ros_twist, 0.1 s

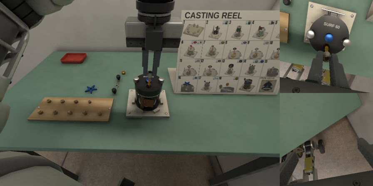R 400 -357 1075, 0 0 -100, 0 -100 0, 110. L 374 104 1019, 0 0 -100, 34 -94 0, 13. Base. Head 22 45. Camera 115 30 1203, 65 26 -71, 37 -93 0

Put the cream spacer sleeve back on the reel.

right_twist: {linear: {x: 0.000, y: 0.000, z: 0.000}, angular: {x: 0.00, y: 0.00, z: 0.00}}
right_gripper: {position: 0.110}
left_twist: {linear: {x: 0.004, y: 0.002, z: -0.025}, angular: {x: 0.00, y: 0.00, z: 0.00}}
left_gripper: {position: 0.000}
cmd_vel: {linear: {x: 0.000, y: 0.000}, angular: {z: 0.00}}
head: {pan: 0.00, tilt: 0.00}
